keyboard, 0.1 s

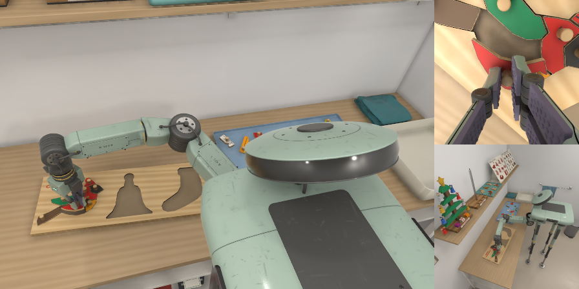R -402 915 606, 0 100 0, 52 0 86, 11. Base. Camera 976, 4 72 70, 100 -6 0

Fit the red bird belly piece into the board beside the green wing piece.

> f3 x3
